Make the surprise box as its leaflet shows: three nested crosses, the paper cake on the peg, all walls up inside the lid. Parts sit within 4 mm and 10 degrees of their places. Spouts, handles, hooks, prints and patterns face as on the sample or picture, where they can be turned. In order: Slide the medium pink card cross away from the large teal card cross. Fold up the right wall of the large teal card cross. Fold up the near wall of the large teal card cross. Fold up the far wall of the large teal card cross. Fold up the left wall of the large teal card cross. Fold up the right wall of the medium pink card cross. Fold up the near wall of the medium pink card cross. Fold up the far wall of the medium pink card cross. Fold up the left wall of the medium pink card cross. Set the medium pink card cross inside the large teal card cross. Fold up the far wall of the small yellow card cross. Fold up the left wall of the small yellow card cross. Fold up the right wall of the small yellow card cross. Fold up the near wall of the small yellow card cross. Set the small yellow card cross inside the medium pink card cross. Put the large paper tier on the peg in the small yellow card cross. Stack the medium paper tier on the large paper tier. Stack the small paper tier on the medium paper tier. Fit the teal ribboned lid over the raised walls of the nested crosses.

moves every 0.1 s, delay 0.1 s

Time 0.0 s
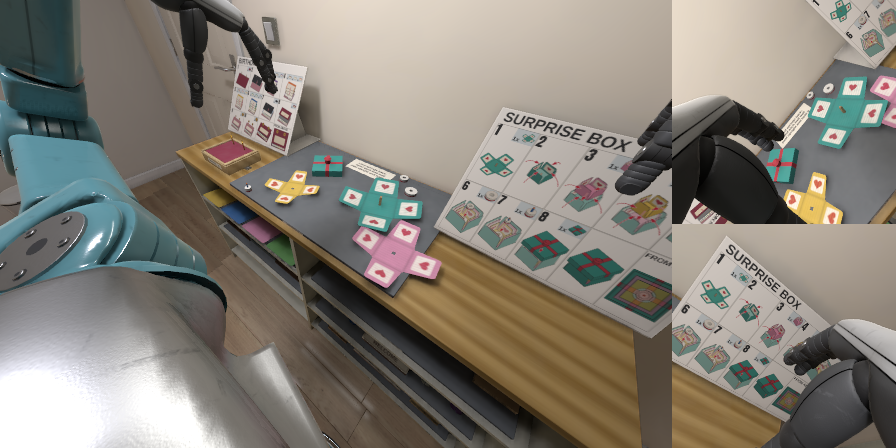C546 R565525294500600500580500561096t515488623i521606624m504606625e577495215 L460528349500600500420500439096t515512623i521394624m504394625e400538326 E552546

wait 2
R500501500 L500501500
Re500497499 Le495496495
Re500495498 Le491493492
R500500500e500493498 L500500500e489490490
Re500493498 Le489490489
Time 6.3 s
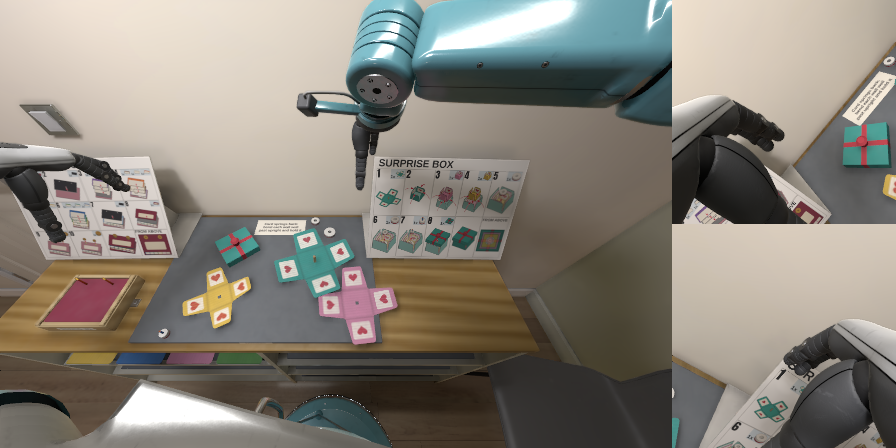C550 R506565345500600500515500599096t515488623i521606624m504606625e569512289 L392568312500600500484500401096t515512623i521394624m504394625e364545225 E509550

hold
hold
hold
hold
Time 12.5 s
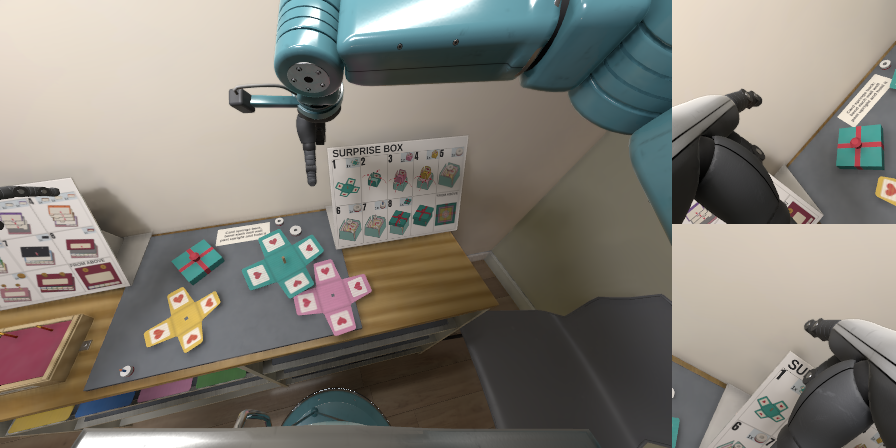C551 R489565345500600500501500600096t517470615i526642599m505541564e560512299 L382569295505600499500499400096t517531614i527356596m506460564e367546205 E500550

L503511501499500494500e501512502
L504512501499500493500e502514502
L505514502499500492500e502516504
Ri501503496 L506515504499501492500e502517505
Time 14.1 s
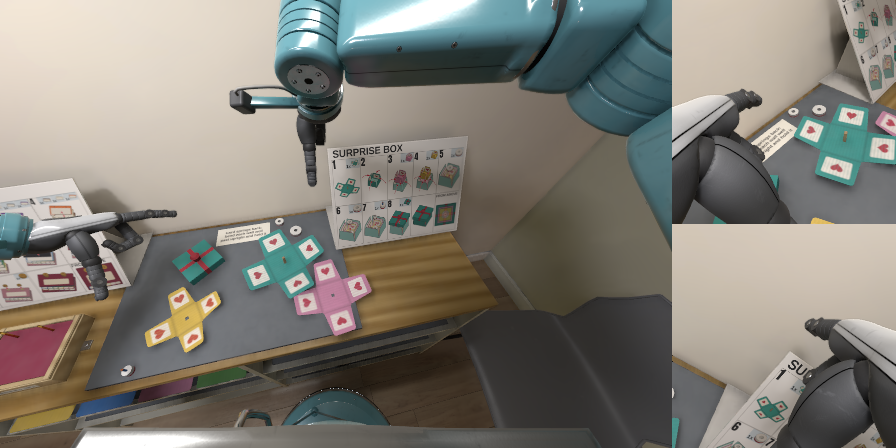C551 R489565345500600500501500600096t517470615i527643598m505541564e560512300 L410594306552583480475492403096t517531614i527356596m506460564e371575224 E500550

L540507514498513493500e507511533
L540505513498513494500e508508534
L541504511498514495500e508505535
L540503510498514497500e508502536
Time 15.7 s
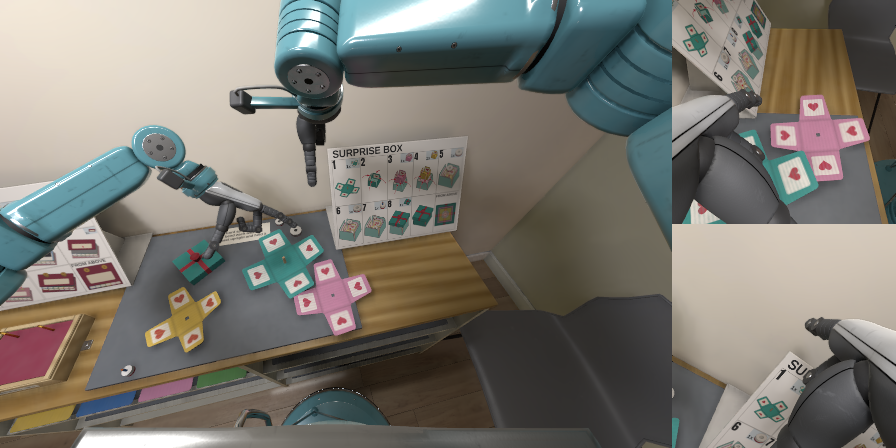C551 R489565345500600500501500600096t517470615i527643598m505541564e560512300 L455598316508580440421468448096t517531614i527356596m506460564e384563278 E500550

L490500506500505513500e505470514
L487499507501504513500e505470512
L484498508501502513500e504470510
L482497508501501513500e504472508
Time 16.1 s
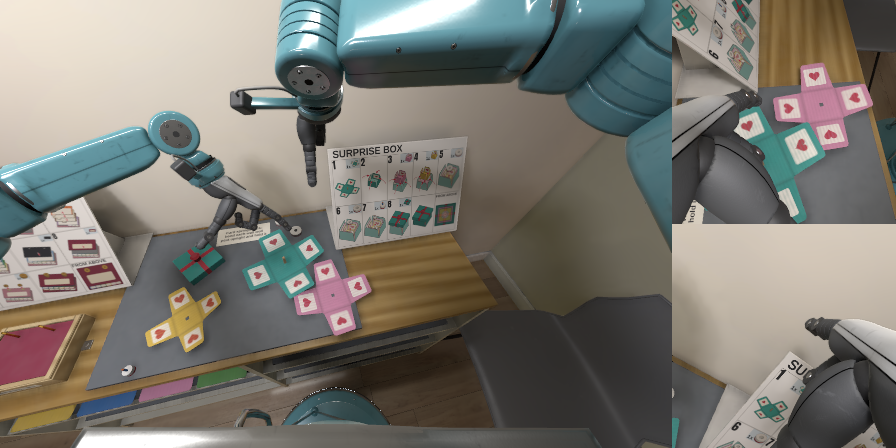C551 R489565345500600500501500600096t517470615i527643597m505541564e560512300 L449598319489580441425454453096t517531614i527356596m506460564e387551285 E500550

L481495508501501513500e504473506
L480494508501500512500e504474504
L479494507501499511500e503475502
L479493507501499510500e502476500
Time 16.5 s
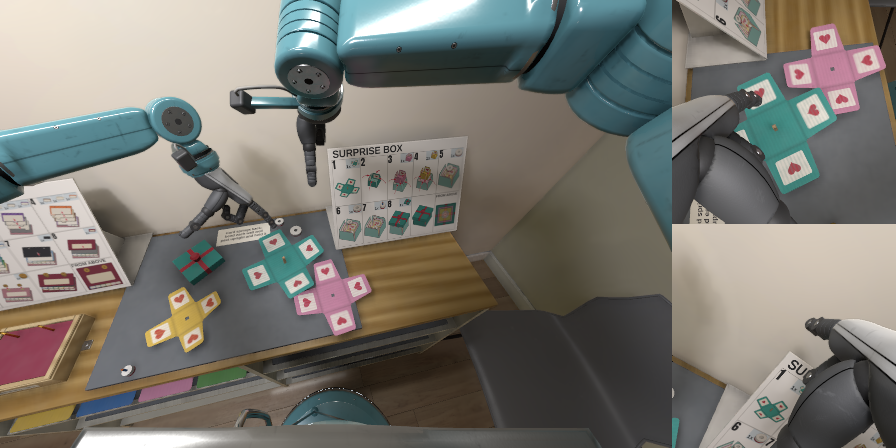C551 R489565345500600500501500600096t517470615i527643597m505541564e560512300 L441596322475577442434442452096t517531614i527356596m506460564e388539287 E500550

L479492507502499510500e502479500
L480492506502499509500e502482500
L482492505501498508500e502483499
L484492504501498506500e502485499
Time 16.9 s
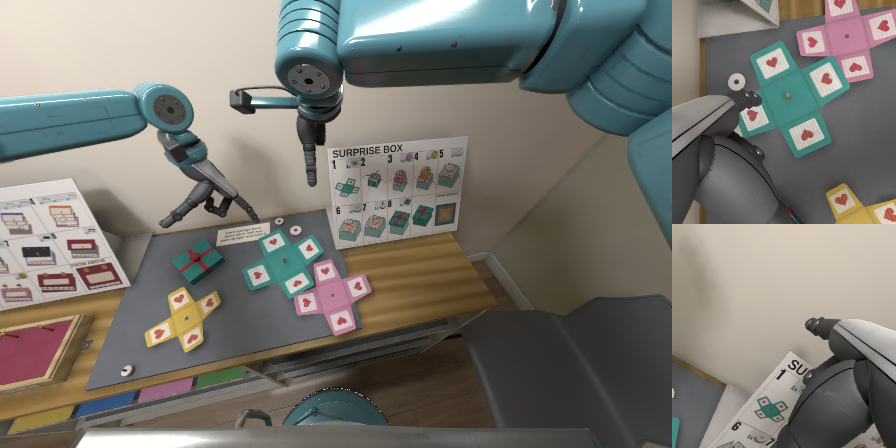C551 R489565345500600500501500600096t517470615i527644597m505541564e560512300 L432592325466574443443435450096t517531614i527356596m506460564e389530287 E500550

L486493504501498505500e502487499
L489495503501499504500e501491499
L491495503501499504500e501493499
L494497501e500496499
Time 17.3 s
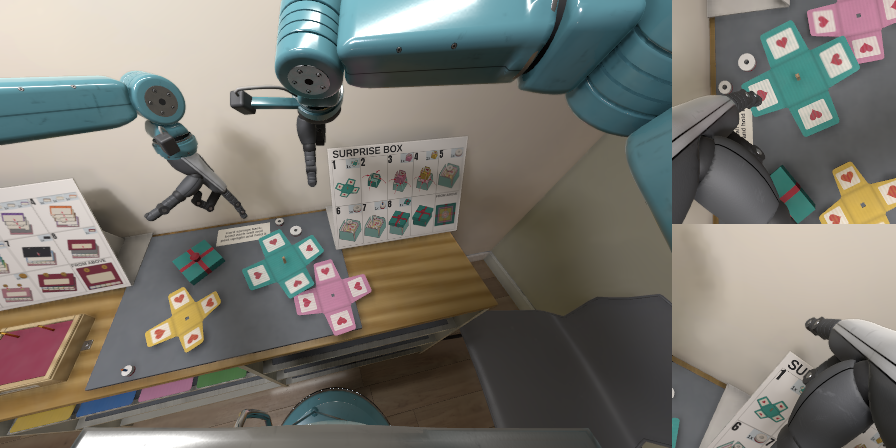C551 R489565345500600500501500600096t517470615i527644597m505541564e560512300 L426590326462572443449432448096t517531614i527356596m506460564e389524286 E500550

L497498501e502496501
L499500500e500500500
Le501499501
hold
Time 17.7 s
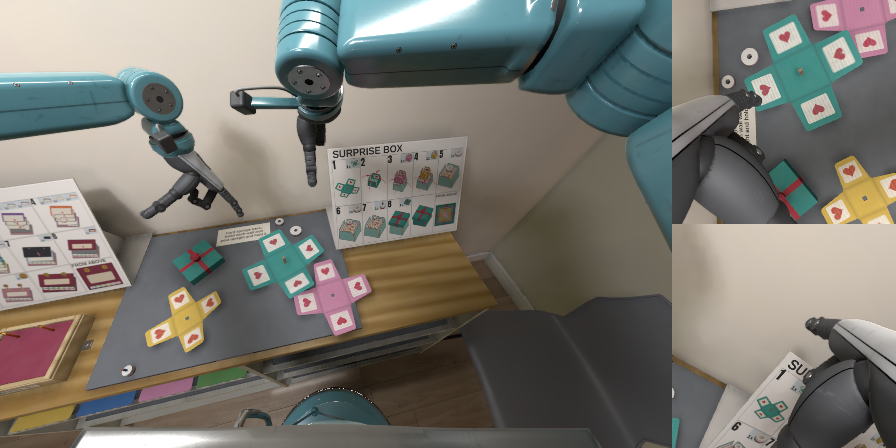C551 R489565345500600500501500600096t517470615i527644597m505541564e560512300 L425589327461572443450431447096t517531614i527356596m506460564e390524286 E500550

hold
R500501499
R502507493497499499500 L501504500
R505513485493497499500 L503508500
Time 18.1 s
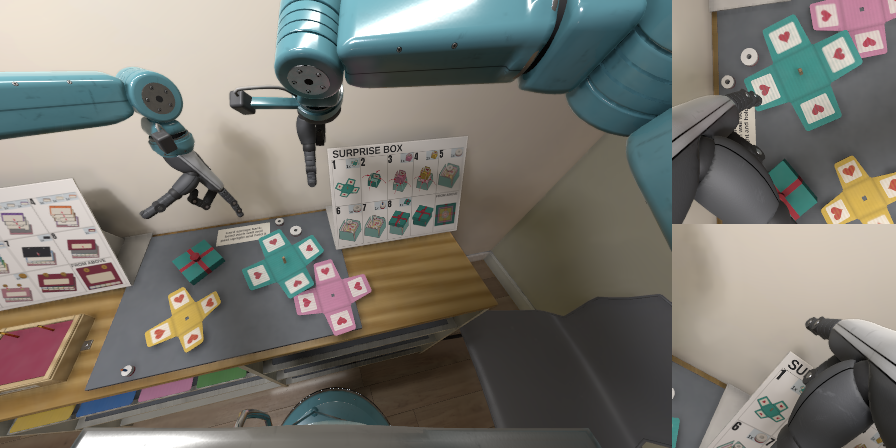C551 R489565344500600500501500600096t517470615i527644597m505541564e560512300 L425589327461572443450431447096t517531614i527356596m506460564e390523286 E500550

R508520477489496498500 L505512500
R510525472486495498500 L506514500
R510528470485495498500e511511503 L507516500
R510528470485494497500e509512503 L508518500
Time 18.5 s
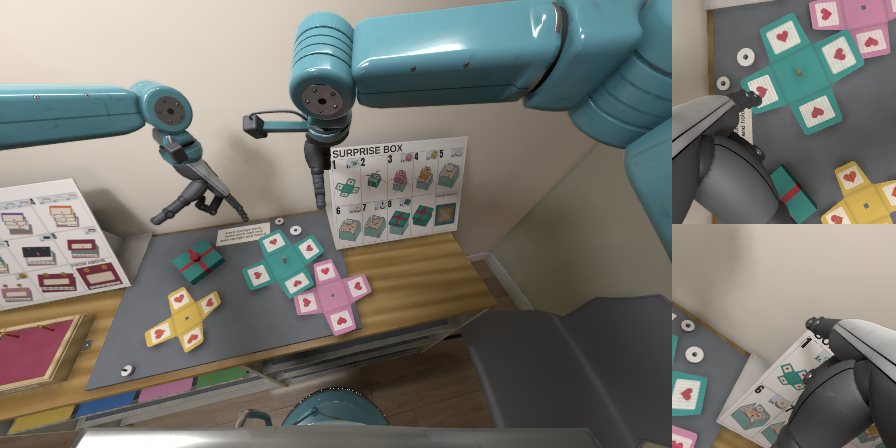C551 R492574334503599483495517598096t517470615i527644597m505541564e563516301 L427594327461572443450431447096t517531614i527356596m506460564e390525287 E500550

R510529470484494497500e508513503 L508521499500500501500
R510529470484494497500 L509522500
R510530471484495497500 L509523500
R510530473484495497500i500501499 L510523500
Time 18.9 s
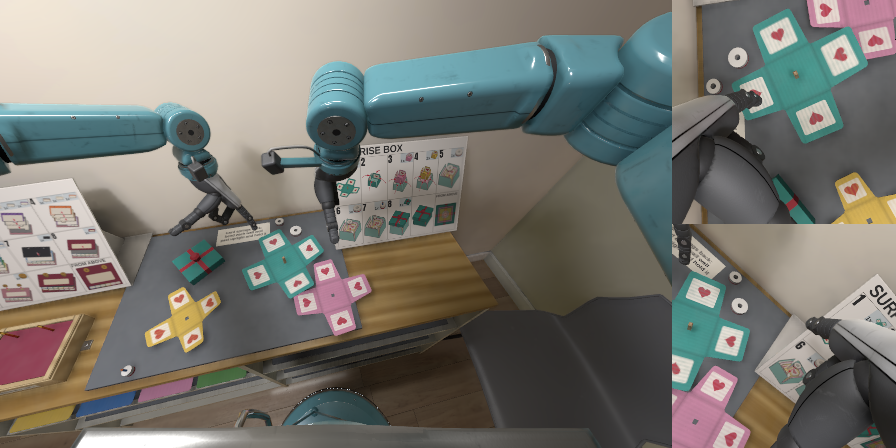C551 R497586321509592463488538592096t517470615i527644597m505541564e567521302 L431603326460572443451431447096t517531614i527356596m506460564e393529290 E500550

R510530474484494497500 L510523500
R509530474484494498500 L510523500
R509531474485495498500i500499500 L509523500
R509532475485495497500i500499500 L509523500
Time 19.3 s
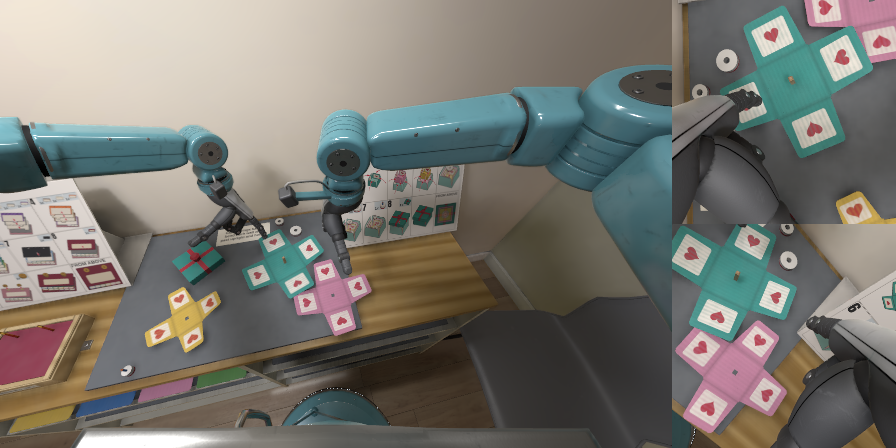C551 R501598309516581444482558579096t517470615i527645596m505541564e569530303 L435612326460572443451431447096t517531614i527356596m506460564e396534293 E500550

R508532476485494497500i500499500 L509522500e509509506
R507531478484494498500 L508521500e510507506
R506525483484494498500 L507519500
R506519489485495497500 L506518499
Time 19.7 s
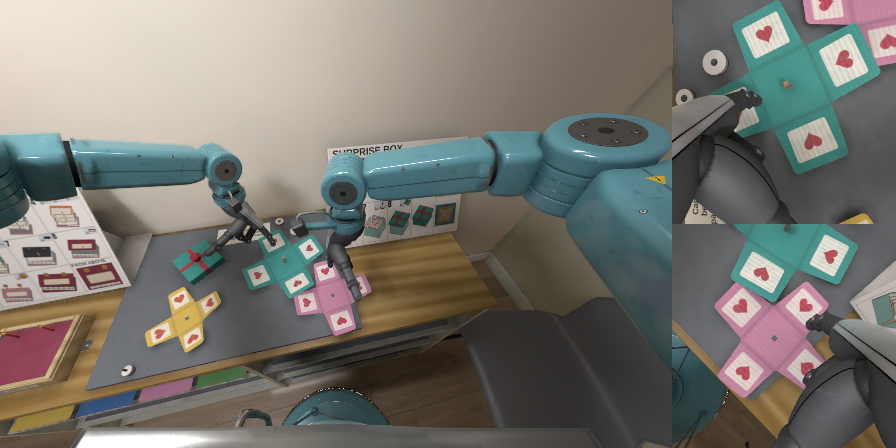C551 R504611299524566429479575563096t517470615i527643596m505541564e569541304 L438622326460572443451431447096t517531614i527356596m506460564e400538295 E500550

R504520490489496498500 L505515500
R503522488494498499500 L503512500
R502515491 L502507500
hold
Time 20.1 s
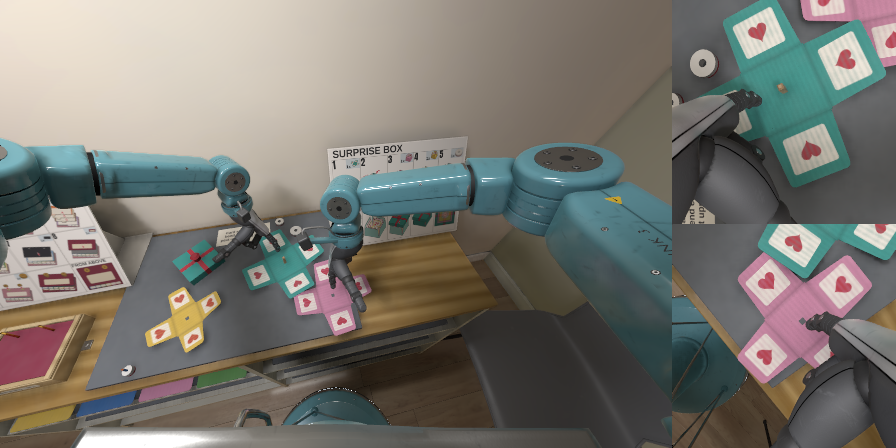C551 R506619294529555422478583551096t517470615i527643596m505541564e566549304 L440627326460572443451431447096t517531614i527356596m506460564e402542297 E500550

hold
hold
R500511500i500499502e497502500
R499522500
R499526500i500499501
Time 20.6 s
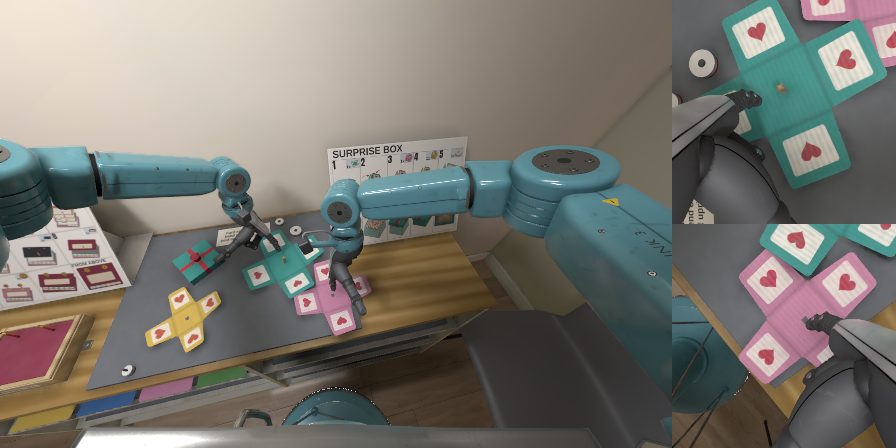C551 R506621294529556422478583551096t517470615i527643596m505541564e566550304 L440628326461572443451431447096t517531614i527356596m506460564e402542297 E500550

R500521500i500501499
R503513496i500501499
R505505491
R507501485
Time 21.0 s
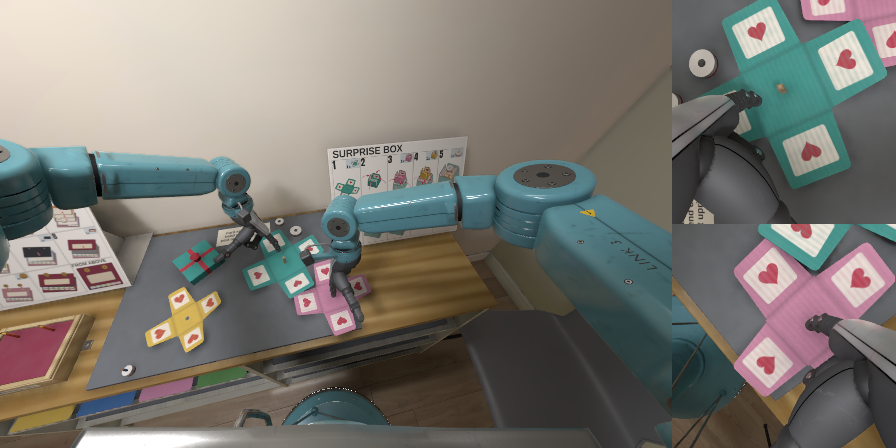C551 R507629293529556422478583552096t517470615i527644596m505541564e566555303 L440628326461572443451431447096t517531614i527356596m506460564e402542297 E500550

R508501482 L500500500
R508501484
R507499487i499497503
R504492492i499497504
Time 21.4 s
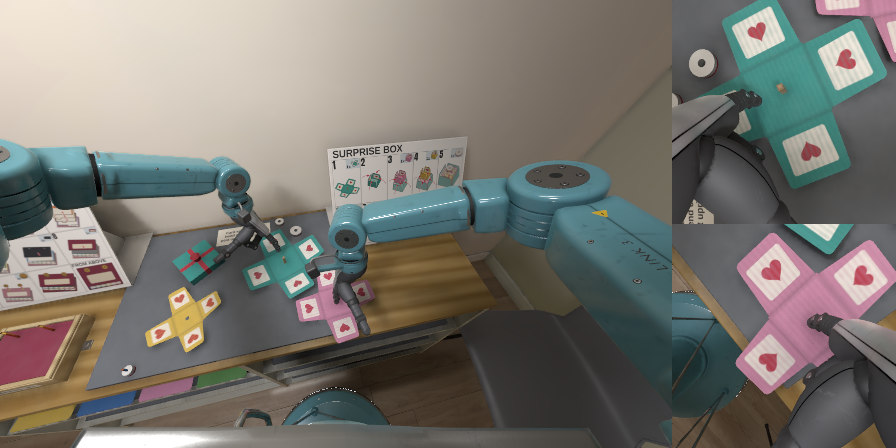C551 R509629287528557423478582552096t517470615i527645595m505541564e569555302 L440628326461572443451431447096t517531614i527356596m506460564e402542297 E500550

R502482497i499497504
R500475500i500500501
R500474500i500501498e502483503
R500483499i500501498
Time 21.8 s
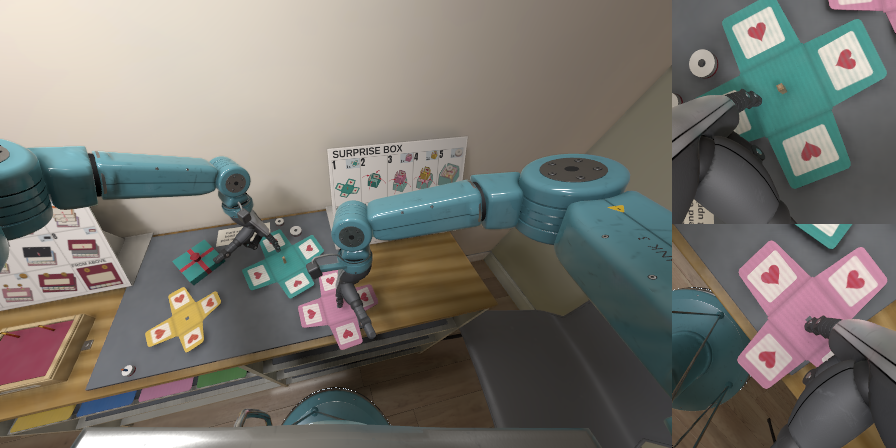C551 R510623285529556422478583552096t517470615i526642599m505541564e571552303 L440628326461572443451431447096t517531614i527356596m506460564e402542297 E500550

Ri500501498
hold
hold
R496502502502497501500 L500499501500502501500
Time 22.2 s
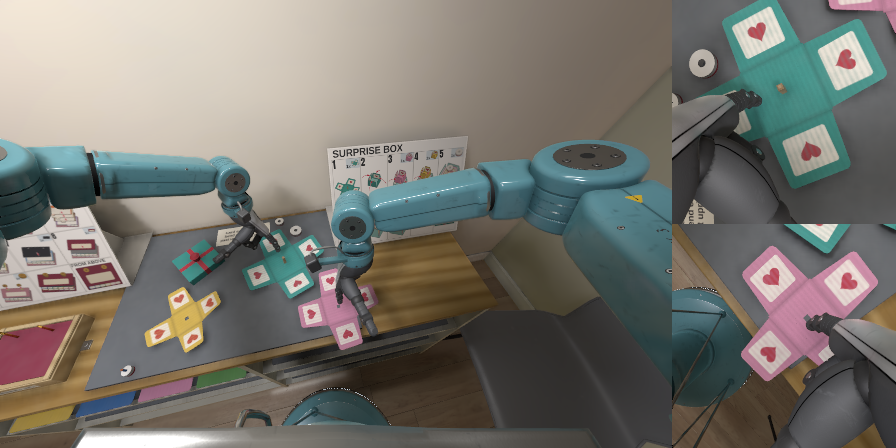C551 R510618285529556422478583551096t517470615i526644596m505541564e571548303 L440627326461572443451431447096t517531614i527356596m506460564e402542297 E500550

R491504503504494503500 L499498503500505502500
R486506505506491505500 L499496505500508503500
R484507506508489507500 L499496506500510503500
R483508507510488507500 L499495506500511504500
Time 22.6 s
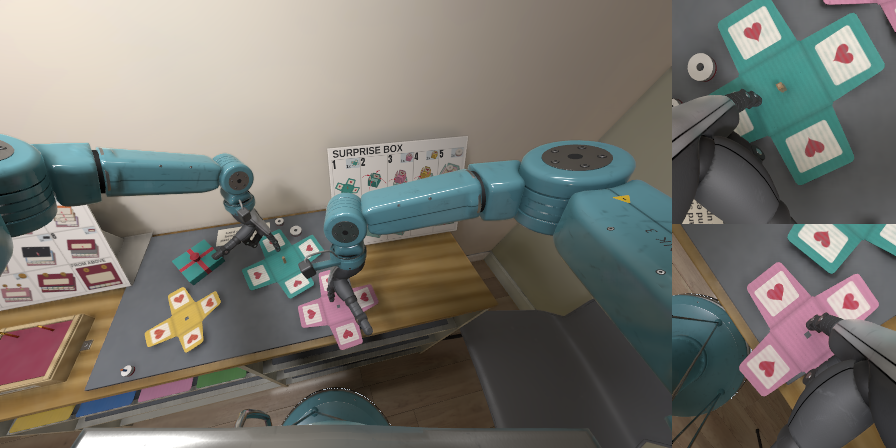C551 R506620287533562429469578554096t517470615i526644596m505541564e569549303 L439626328454571446449429451096t517531614i527356596m506460564e404541297 E500550

R483509508510487508500 L499496507500512505500
R487510508510487508500 L499496507500513505500
R490510507509488507500 L499497507500512504500
R488511506507491505500 L500499505500510503500
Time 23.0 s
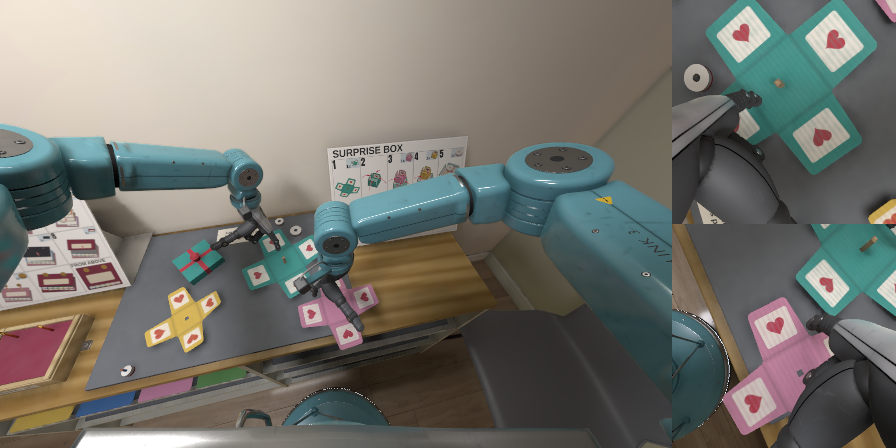C551 R500625291537575445451566557096t517470615i526644596m505541564e565550304 L438624331441567455446426461096t517531614i527356596m506460564e408541299 E500550

R486511506504495503500 L500501504500507503500
R490507504 L501502502
hold
hold
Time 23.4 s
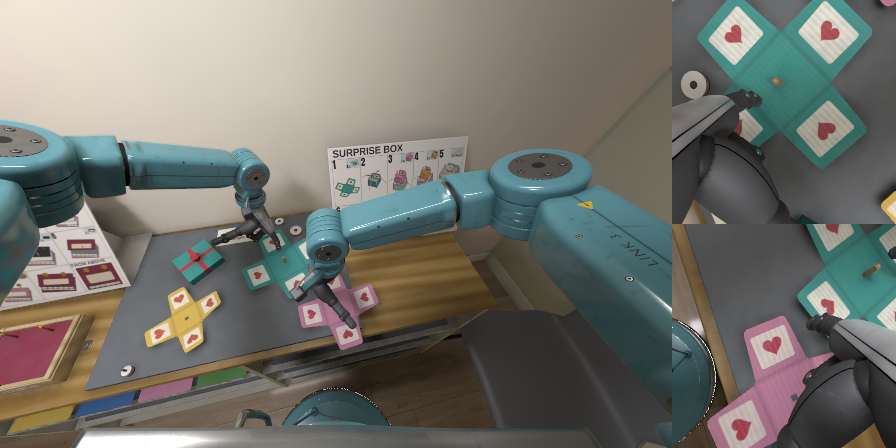C551 R496628293538579451445562557096t517470615i526644596m505541564e561552304 L438624332435565460445424465096t517531614i527356596m506460564e411541300 E500550

R500500500
hold
R500505500 L499505500e503500501
R500512500 L499512500
R500516501 L500517500
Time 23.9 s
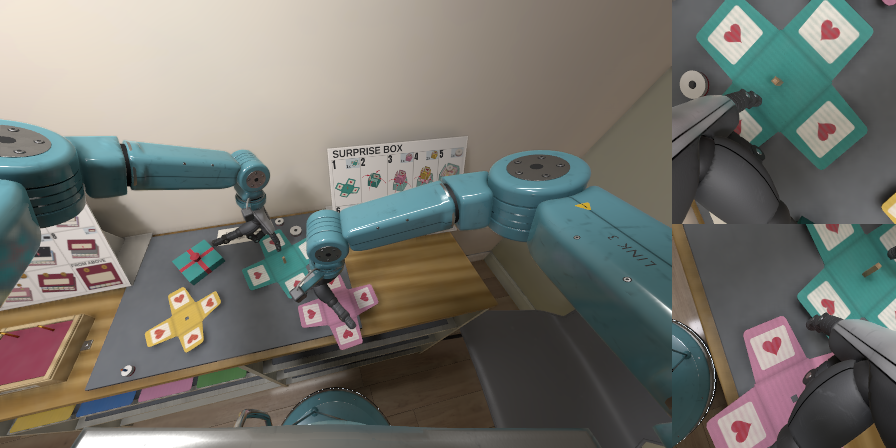C551 R496631293538579451445561557096t517470615i526644596m505541564e561553304 L438627333435565460445424465096t517531614i527356596m506460564e412542301 E500550

R499516502 L501518500
R498512504 L500513500
R496506506
R495501507
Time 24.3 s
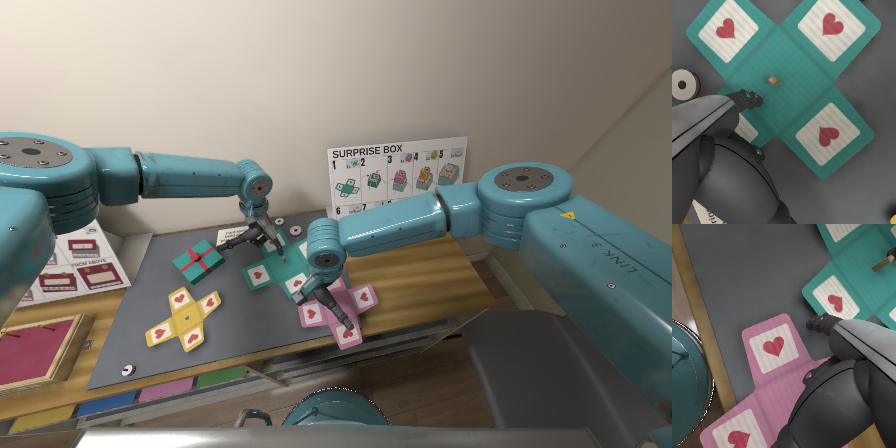C551 R495636294538579451445561557096t517470615i526644596m505541564e559556303 L438631333436566461444425465096t517531614i527357597m506460564e413545301 E500550

R496496506i500500501
R497492506i501500500e498492502
R496489507i501502498 Li499498498
R494486508i500501498
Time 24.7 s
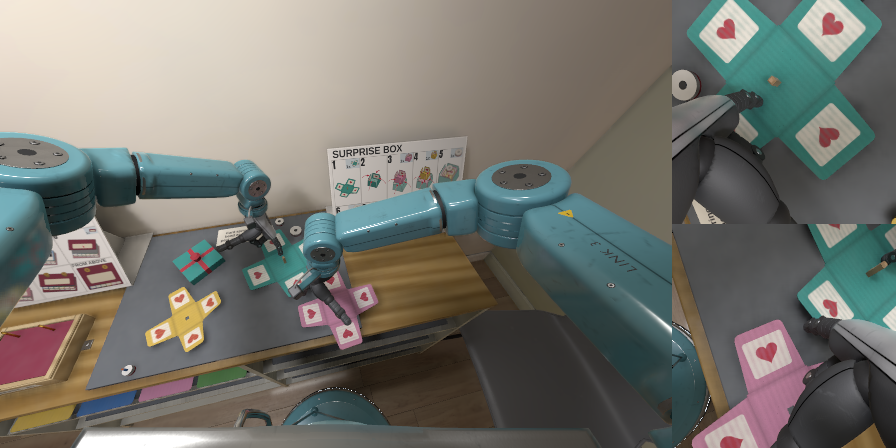C551 R494634296538579451445561557096t517470615i527640600m505541564e558555303 L438631333437567461444426464096t517531614i527357598m506460564e412545301 E500550

R492482512i499502498 Li499497497
R490481516 Li499498497
R489484518i498503497 Li499499498
R488487520500500500500i498502498 Li499499498
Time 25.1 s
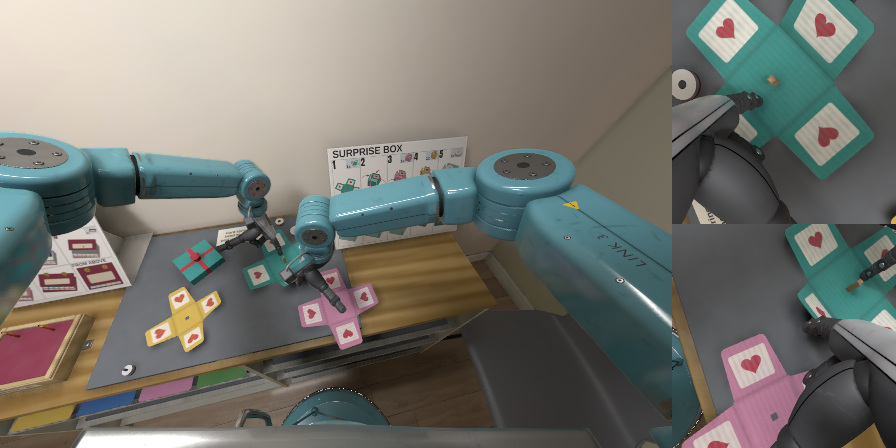C550 R491627301538579452445561557096t517470615i527640601m505541564e556552304 L438631333437567461444426464096t517531614i527357597m506460564e412545301 E500550

R488491521i498501498
R487494520i499501498
R488498519i501501498e486507497 Li499499499
R488502518i502502498e487513496 Li499500500
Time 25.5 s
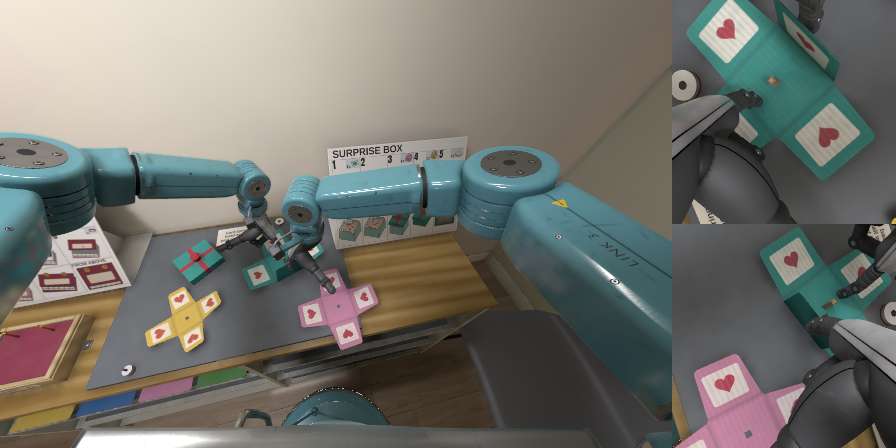C551 R486623309538579451445561556096t517470615i525642598m505541564e551551304 L438631333437567461443426464096t517531614i527357597m506460564e412545301 E500550

R489505518i503500500e486516495 Li498501501
R489509517e485517493 L500503499498500502500i499501502
R490512515i501500500e484517492 L499503499i499501502
R493511511i500500501e487514493 Li499500501
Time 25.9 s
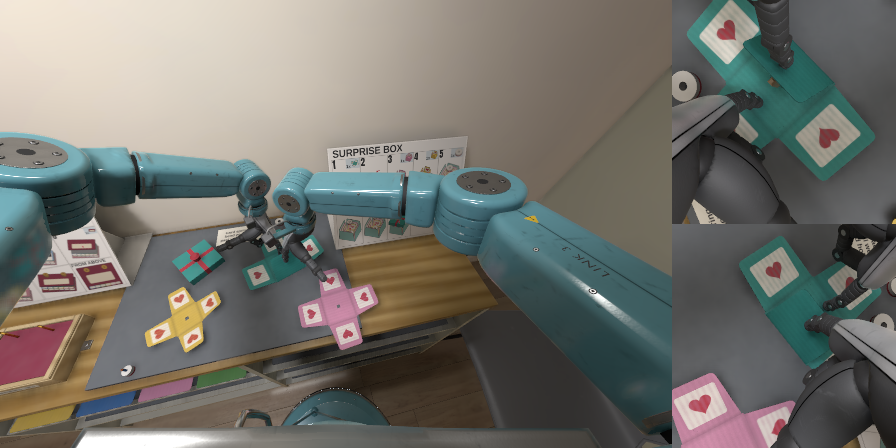C551 R481626316538579451445561556096t517470615i528642598m505541564e544557302 L439631333437567461443426465096t517531614i526358599m506460564e412545301 E500550

Ri499499501 Li500499498
R499502502i499500500 Li501499498
Ri499501498
Ri500502498 Li502499498
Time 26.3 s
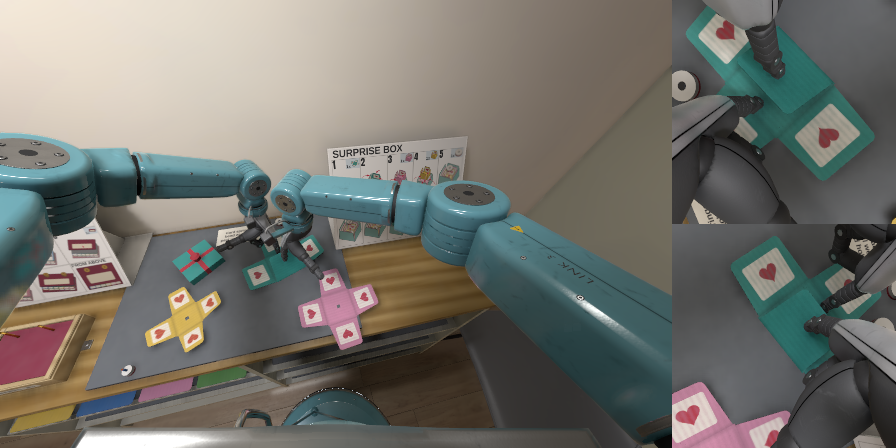C551 R480628318538579451445561557096t517469614i527642598m505541564e541560300 L439631333437567461443426465096t517531614i526358599m506460564e412545301 E500550

L499503499
Li502499498
Li502499498
Ri500500499
hold
Ri499500500 Li501498498
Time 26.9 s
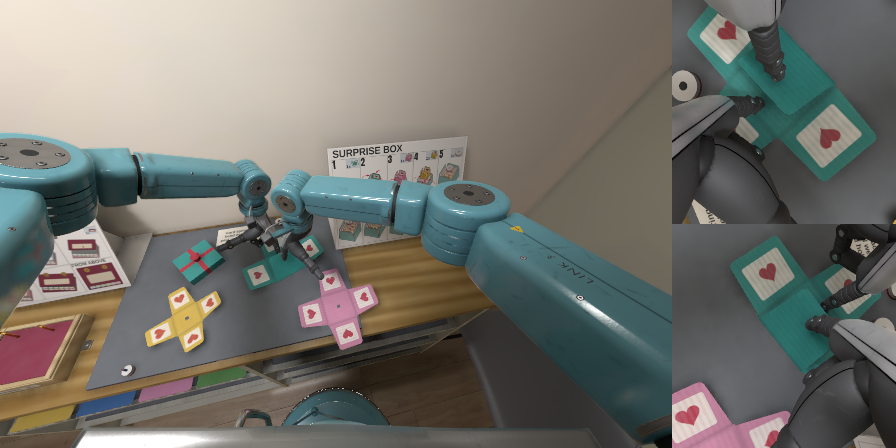C551 R480628318538579452445561557096t517469614i527643597m505541564e541560300 L439632333437567461443426464096t517531614i527359600m506460564e412545301 E500550

Li500498498
Ri500500501
hold
Ri500500499 Li499499498
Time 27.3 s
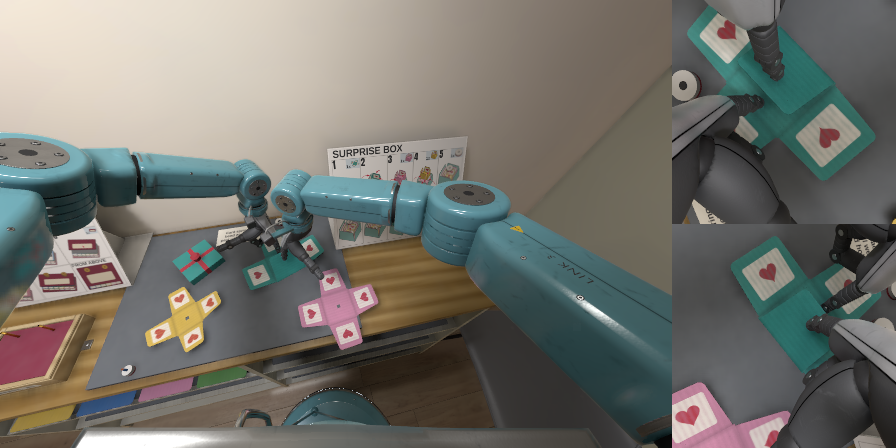C551 R480628318538579452445561557096t517469614i526644597m505541564e541560300 L439631333437567461443426464096t517531614i527358599m506460564e412545301 E500550

Ri500501498
Ri500501498
R500499499i501500500 Li500498498
R503494495i500499501 Li500498498
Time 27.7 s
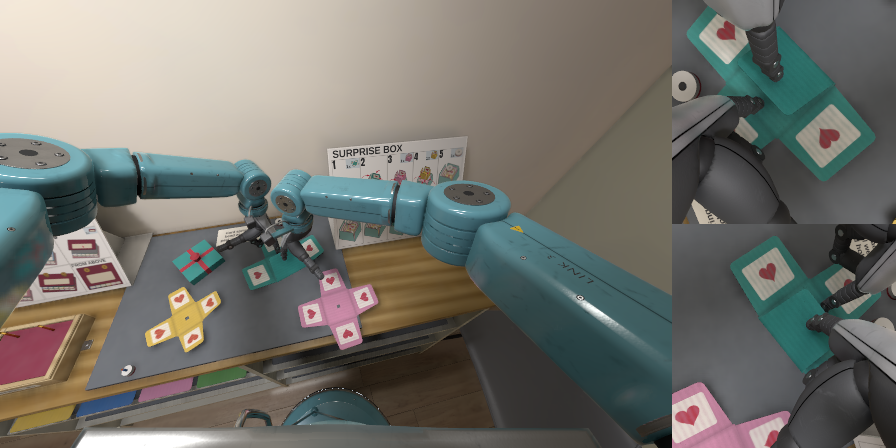C551 R480628318538579452445561557096t517469614i527644596m505541564e541560300 L439632333437567461443426465096t517531614i526359600m506460564e412545301 E500550

R507490489
R511489484e521501504 Li501499498
R513491481e523506502 L499501499
R516493477e525506501 L499493499
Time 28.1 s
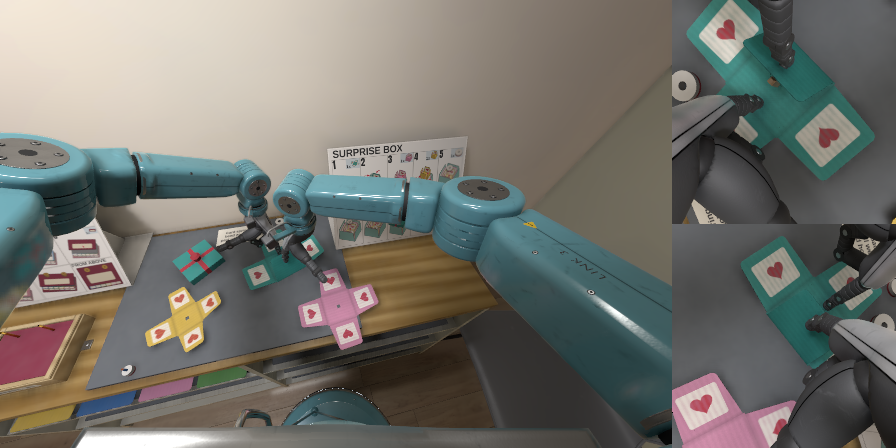C551 R482625314538579452445561557096t517469614i527643597m505541564e546560301 L439631333437567461443426465096t517531614i526358599m506460564e412545301 E500550

R517493475 L499481499
R512491482 L500470500i501498498
R504490493 L500466499i500498498
R500488501 L496478494500497500500
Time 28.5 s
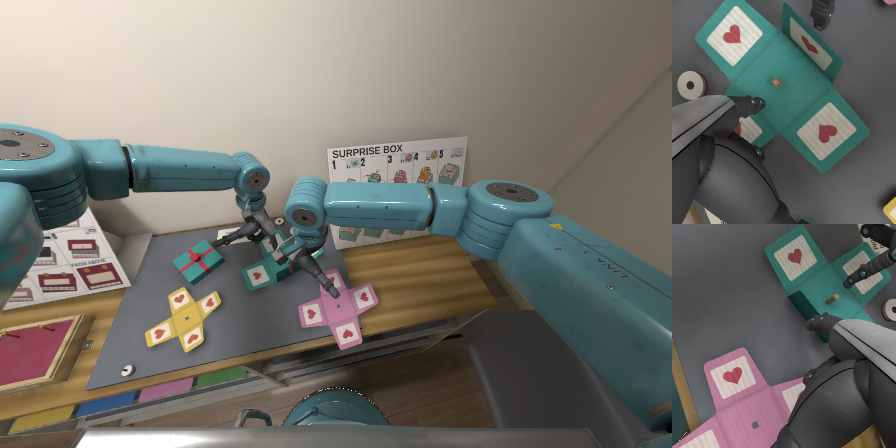C551 R488621305538579452445561557096t517469614i527643597m505541564e556561302 L438625333436566460444425465096t517531614i527359601m506460564e411541301 E500550

R499485503 L491493487500492498500i499499498e484491493
R500482504 L487503479499488496500i500499498e477495489
R500481507 L484505474499486496500
R500482512 L483506471499484495500i500498498
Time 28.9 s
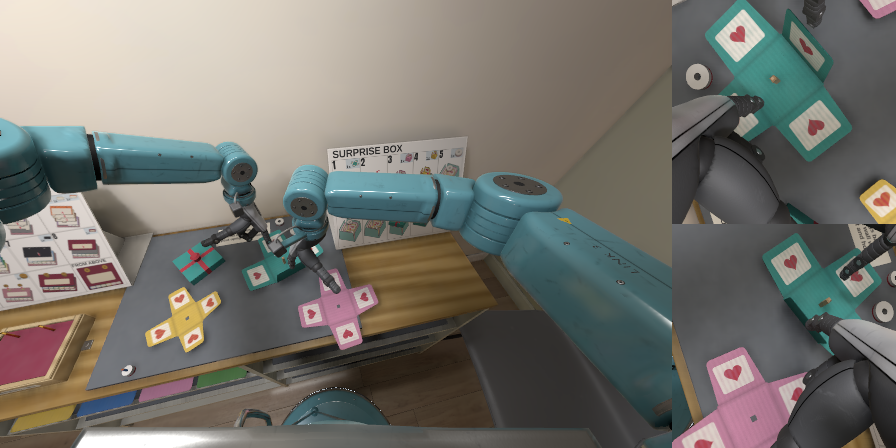C551 R488615306538579452445561557096t517469614i527643597m505541564e556558302 L435620328442567454446426460096t517531614i526359600m506460564e404536297 E500550

R500484516 L483506471499483495500i500498498
R500489521 L483506471499483495500
R500496524 L484505471499483495500i500499498
R501504523 L485505472499483494500i500499498
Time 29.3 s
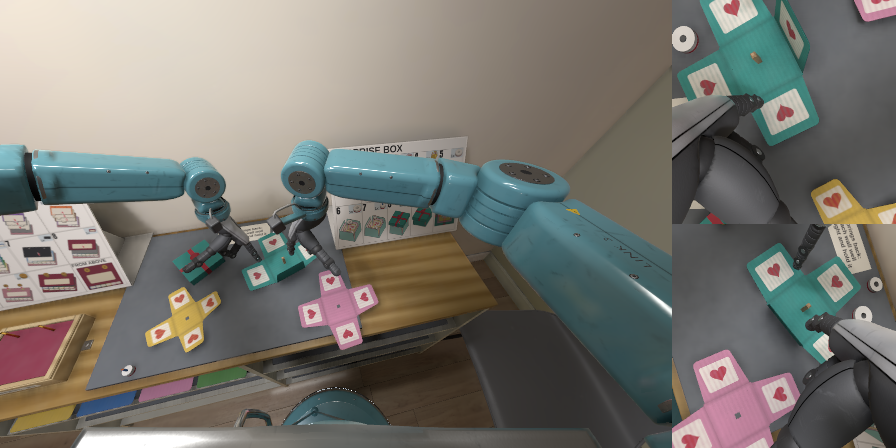C551 R489609312538579451445561557096t517469614i527643597m505541564e555554303 L429622315458570442451429449096t517531614i526358599m506460564e390537289 E500550

R501509520 L487505474499483494500
R500513515 L491505477498483495500i500498498e477509474
R500516510 L494505481498484496500i500498498e481509476
R500516504 L492507483499488497500
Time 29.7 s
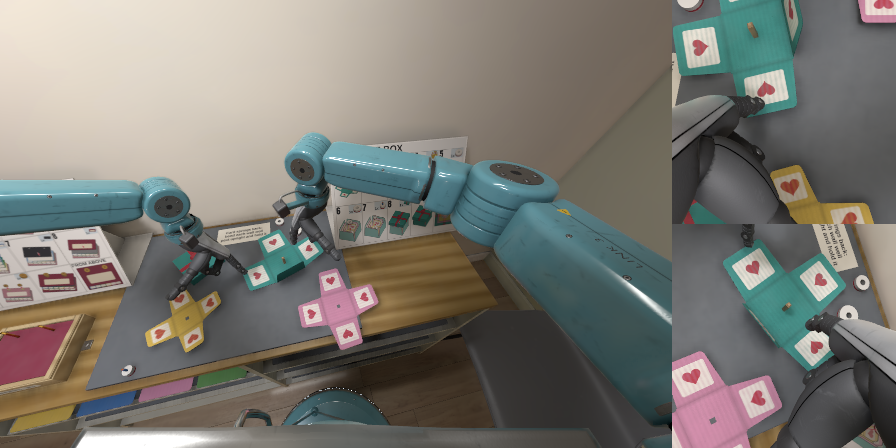C551 R489612321538579451445561556096t517469614i527643597m505541564e551556303 L425624303482571432461432438096t517531614i526358600m506460564e377540275 E500550

R500513501 L490508484500493498500i500499498
R500508500 L492507489i500499498
R500503501
Li500498498
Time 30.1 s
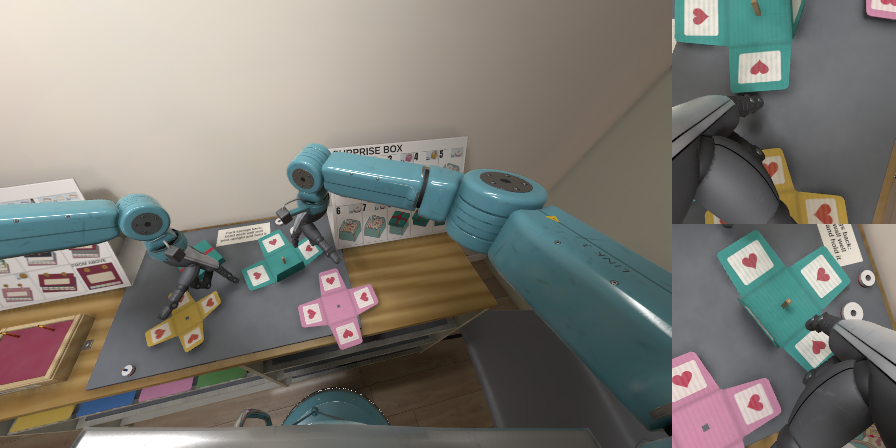C551 R489617321538579451445561557096t517469614i527643597m505541564e550558302 L422627298490572431465432435096t517531614i526359600m506460564e373541270 E500550

Li500498498
hold
R498506501 L500503500i500499498
R496518502 L500508500
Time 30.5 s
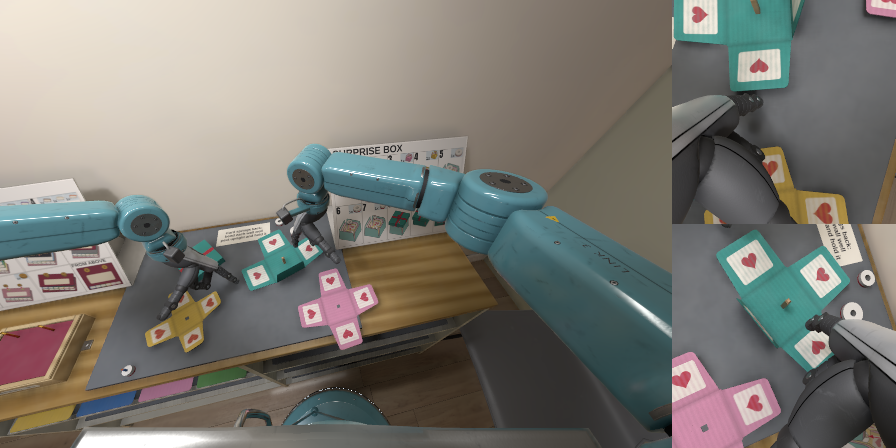C551 R489617322538579451445561557096t517469614i527643597m505541564e550557302 L422627298490572431465432435096t517531614i526357598m506460564e373541270 E500550

R494530503 L500512500
R493537504 L500515500i500498498
R493537504 L501514501i500498498
R494531503 L503510503
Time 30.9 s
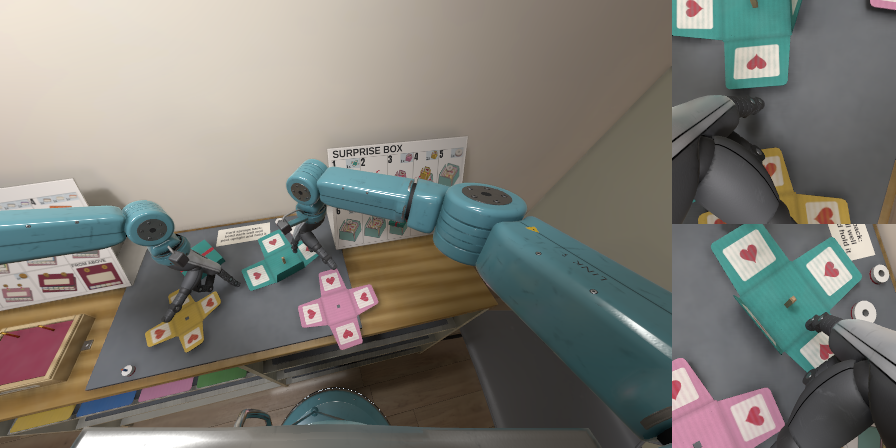C551 R487628323538579451445562556096t517469614i527643597m505541564e545563300 L422631298490571431465432435096t517531614i526359600m506460564e374543271 E500550

R496520502 L506505505i500499498
R499509501 L508502505
Ri500499501 L508500505i502499498
Ri501499502 L506497504i503499498
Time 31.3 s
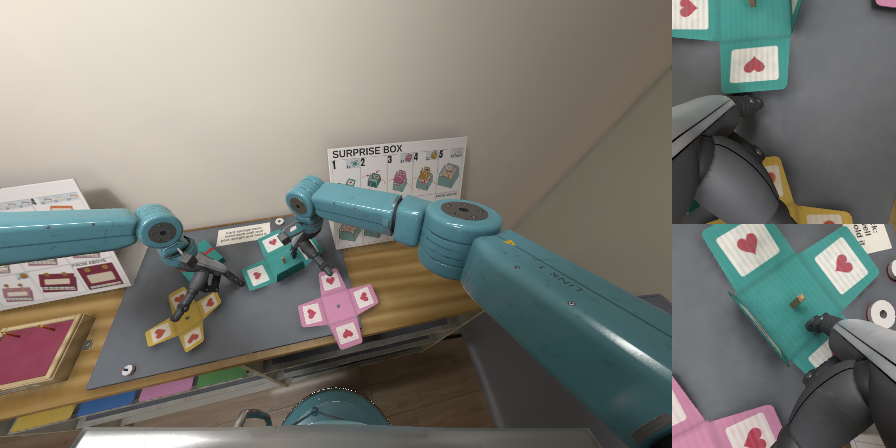C550 R485636324537580452444560557096t517469614i526643597m505541564e541567298 L424634299490572431465432435096t517531614i524359601m506460564e376545274 E500550

L505494504i503499498
Ri501499502 L504490504
Ri501500500 L507486505i500498498
Ri500501498 L510482507i499498498
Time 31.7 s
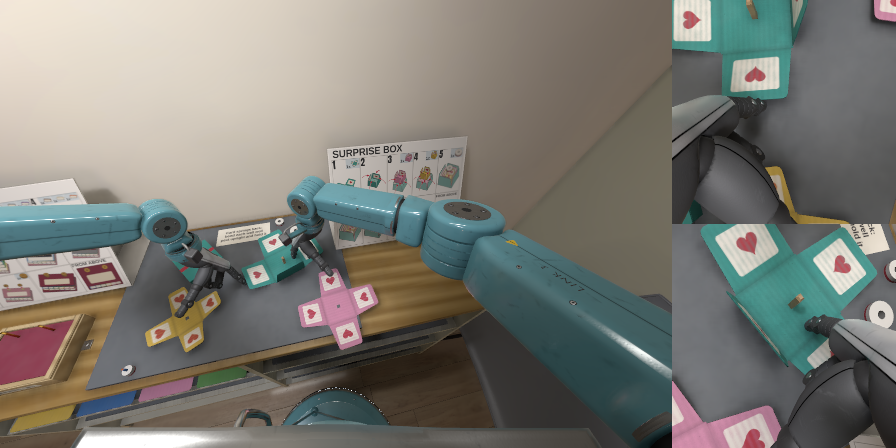C551 R485636324536580453444559558096t517469614i527643598m505541564e542567298 L426632301490572431465432435096t517531614i527362603m506460564e377544275 E500550

L514482509e506489509
Re496497500 L517484511
Ri500502498 L519487513i500499498
Ri499500500 L519491514i501499498
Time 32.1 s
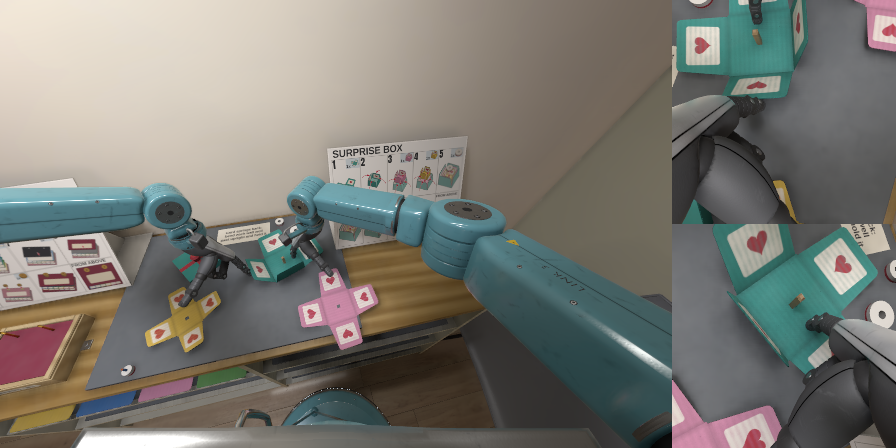C551 R485636324536580453444559558096t517469614i527643597m505541564e542566298 L431624304490572431465432435096t517531614i525360602m506460564e379540278 E500550

Ri499499501 L519495513i502499498
L518499512
L517502512i502497496
Ri500499502 L517505511i502497496
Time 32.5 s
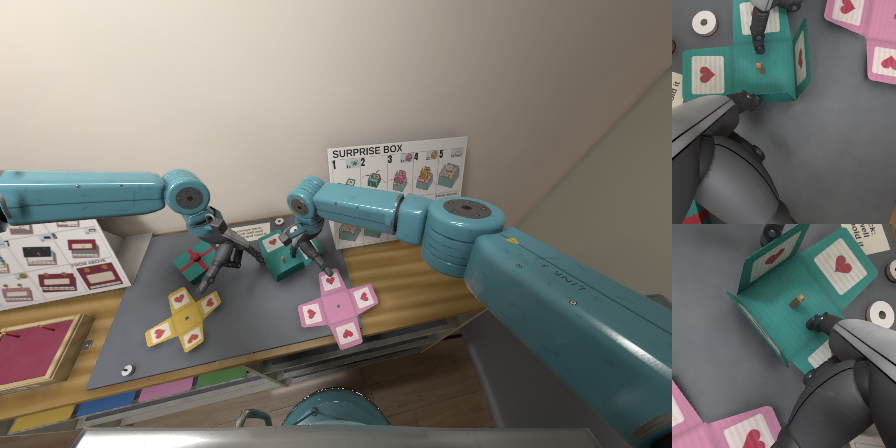C551 R485636324536580453444559557096t517469614i527644596m505541564e542566298 L439622309489572431465432435096t517531614i527360600m506460564e385540284 E500550

L517509511i501497496
L515512510i500498498
L511511508i498500501
R501502499i500501499 Li497501502
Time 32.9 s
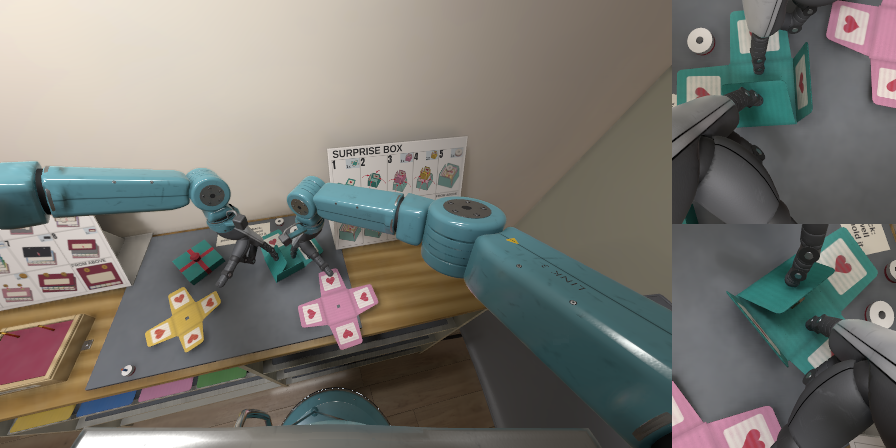C551 R485636324536580453444559557096t517469614i527644597m505541564e542566298 L446625313490571431465432435096t517531614i528357596m506460564e391542290 E500550

Ri500501498 Li496501501
hold
Ri500501498 Li500499498
Ri500500499 Li503499499
